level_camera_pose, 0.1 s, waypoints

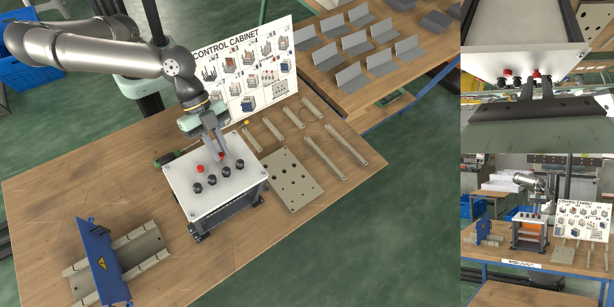R -15 499 269, 41 73 -55, 80 0 60, 16. Base. Camera 750, 2 88 47, 100 -2 0
R496625317541573445580500560016 B500500500

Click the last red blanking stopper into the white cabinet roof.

R496626317541573446580500560000
